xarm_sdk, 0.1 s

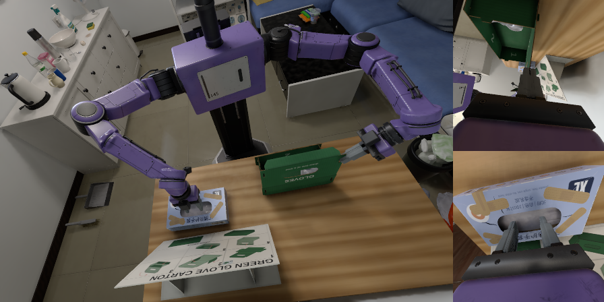R 499 -281 75, 12 -2 -99, 17 98 0, 46. L 554 265 189, -9 -76 -64, 99 -15 3, 1. Base. Camera 810 -78 818, -57 -1 -82, 26 95 -20
right.set_servo_cartesian([498.9, -281.0, 74.6, -179.9, 7.1, 170.0])
right.set_gripper_position(415)
left.set_servo_cartesian([553.8, 265.2, 189.1, 177.4, 49.8, 79.5])
left.set_gripper_position(12)
base.move(0.0, 0.0, 0.0)

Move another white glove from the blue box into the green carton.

right.set_servo_cartesian([499.4, -281.1, 43.5, -180.2, 5.3, 170.0])
left.set_servo_cartesian([554.0, 265.3, 188.9, 177.3, 49.8, 79.5])
left.set_gripper_position(4)
